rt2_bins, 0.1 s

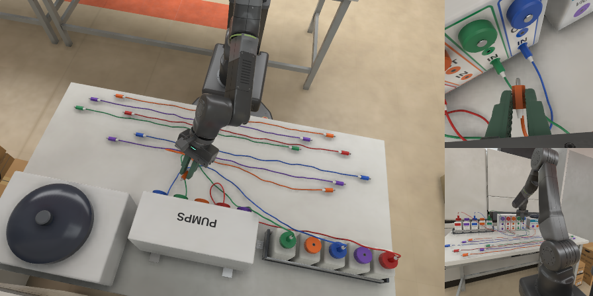R 631 -64 133, 46 -22 -86, -42 -91 1, 14. Base. Camera 967 61 972, -46 -4 -89, -20 98 6

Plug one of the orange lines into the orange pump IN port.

0 133 142 121 128 127 144 255 128 128 128
